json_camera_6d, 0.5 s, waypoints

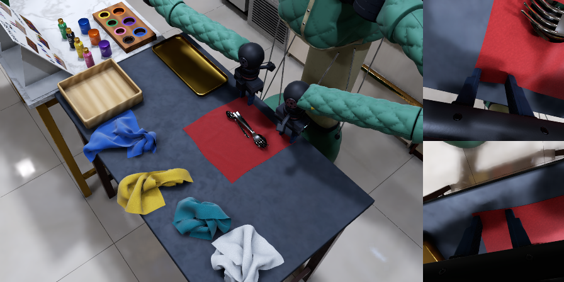R 131 -160 1460, 0 58 81, 56 67 -48, 36. L 264 -18 1358, 0 58 81, -66 -61 44, 38. Base. Camera 1104, 0 -58 -81
{"right": {"position": [0.131, -0.160, 1.460], "rotation": [0.827, -0.458, 0.326, 0.562, 0.674, -0.479], "gripper": 0.036}, "left": {"position": [0.264, -0.018, 1.358], "rotation": [-0.755, 0.534, -0.380, -0.655, -0.613, 0.442], "gripper": 0.038}, "base": [0.000, 0.000, 0.000]}

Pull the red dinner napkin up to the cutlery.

{"right": {"position": [0.132, -0.158, 1.462], "rotation": [0.827, -0.458, 0.326, 0.562, 0.674, -0.480], "gripper": 0.036}, "left": {"position": [0.264, -0.016, 1.361], "rotation": [-0.755, 0.531, -0.385, -0.655, -0.616, 0.436], "gripper": 0.035}, "base": [0.000, 0.000, 0.000]}
